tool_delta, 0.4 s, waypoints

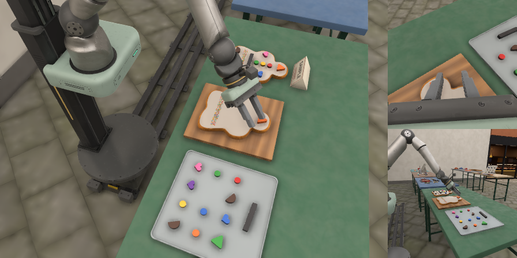R 187 697 523, 49 69 -54, -74 0 -67, 35. Camera 783, 0 82 57, 100 -1 0

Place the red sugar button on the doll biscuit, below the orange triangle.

R521647550507500493500
